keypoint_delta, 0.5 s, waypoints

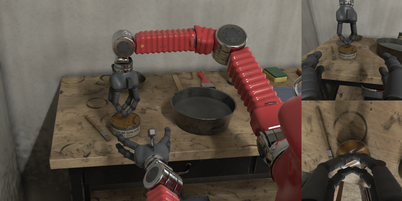R -76 673 1136, 0 100 0, 89 0 46, 0, tips 19 -6 146, 18 7 146, -18 8 146, -18 -6 146. L -7 662 949, -21 14 97, 98 0 22, 126, tips 18 74 147, 18 -74 147, -18 -74 147, -18 74 146. Camera 758, 1 49 87, 100 -2 0

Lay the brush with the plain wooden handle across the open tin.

R393515523475499480526499519t500484501i500516500m500516501r500482501 L499500500t500500500m500500499r500500500
